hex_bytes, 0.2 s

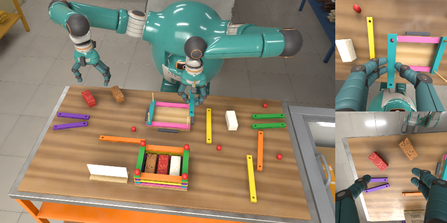R -288 686 784, 0 100 0, 99 0 -10, 90, tips 0 -54 145, 12 53 147, -12 52 146. L 97 718 704, 3 100 -1, -99 3 11, 14, tips 0 16 146, 12 -15 147, -12 -15 147. Base. Camera 839, 0 74 67, 100 0 0

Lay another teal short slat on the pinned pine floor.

8008008008008008004A480080080080080080080080080081685F84E80F7EA82CFEC800800800800800800800800800800800800
